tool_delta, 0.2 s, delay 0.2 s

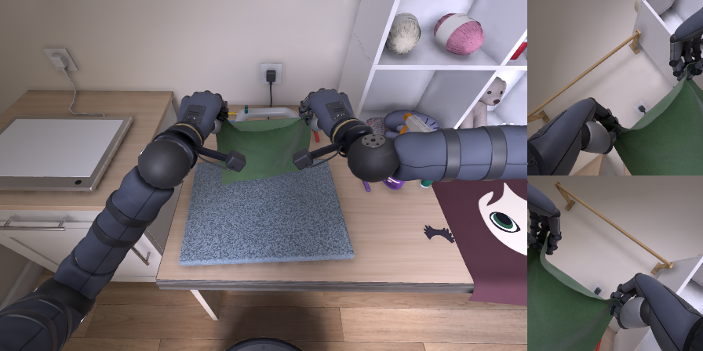R 98 349 462, -17 74 65, -19 -67 72, 0, tips 16 49 121, 23 58 126, 4 53 124, -13 50 122, -27 52 109. L -93 349 455, 13 74 66, -14 68 -72, 0, tips 16 -50 120, 20 -58 126, 4 -54 124, -13 -52 122, -27 -53 110. Base. Head 0 50. Camera 1367, 0 77 64, 100 0 0

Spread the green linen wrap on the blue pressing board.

R503467523505501499500t502517491i497482493m500495497r500500500l500500500 L501535521495499500500t502486492i500517493m500505498l500500500 B500500500 E500499
